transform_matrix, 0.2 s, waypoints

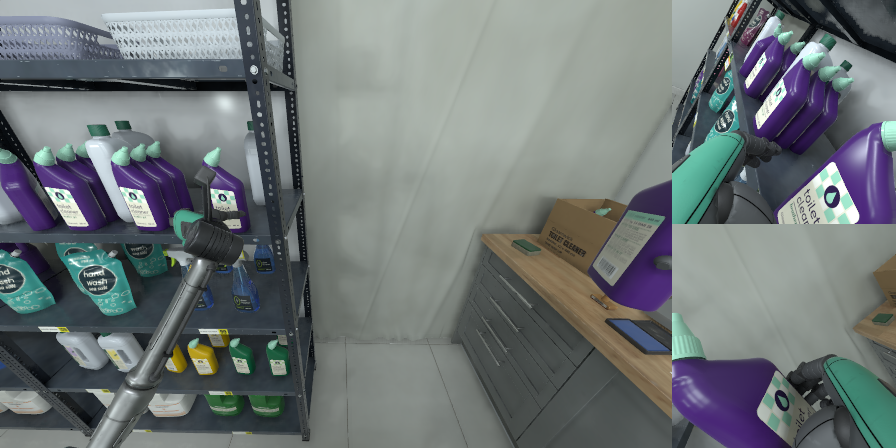R 334 -393 148, 55 80 -25, 82 -57 0, 78, tips 15 1 125, 21 94 126, 3 94 126, -13 92 121, -27 91 108. L 570 296 76, 96 1 -27, 1 -100 -1, 96, tips 15 17 120, 21 -110 122, 4 -111 123, -12 -112 119, -28 -109 99. Base. Camera 94 0 298, 89 1 -46, 1 -100 0
right matrix: 0.142 0.822 0.552 0.334 0.208 -0.570 0.795 -0.393 0.968 0.002 -0.251 0.148; gripper: 0.078; thumb: 0.015 0.001 0.125; index: 0.021 0.094 0.126; middle: 0.003 0.094 0.126; ring: -0.013 0.092 0.121; little: -0.027 0.091 0.108
left matrix: 0.270 0.012 0.963 0.570 -0.002 -1.000 0.013 0.296 0.963 -0.005 -0.270 0.076; gripper: 0.096; thumb: 0.015 0.017 0.120; index: 0.021 -0.110 0.122; middle: 0.004 -0.111 0.123; ring: -0.012 -0.112 0.119; little: -0.028 -0.109 0.099
base: 0.000 0.000 0.000

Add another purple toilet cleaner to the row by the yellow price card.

right matrix: 0.141 0.822 0.552 0.333 0.208 -0.570 0.795 -0.392 0.968 0.003 -0.251 0.149; gripper: 0.063; thumb: 0.017 0.027 0.124; index: 0.021 0.082 0.127; middle: 0.004 0.084 0.126; ring: -0.012 0.086 0.121; little: -0.028 0.092 0.108
left matrix: 0.269 0.013 0.963 0.554 -0.001 -1.000 0.013 0.313 0.963 -0.005 -0.269 0.090; thumb: 0.015 0.018 0.121; index: 0.021 -0.113 0.121; middle: 0.004 -0.112 0.122
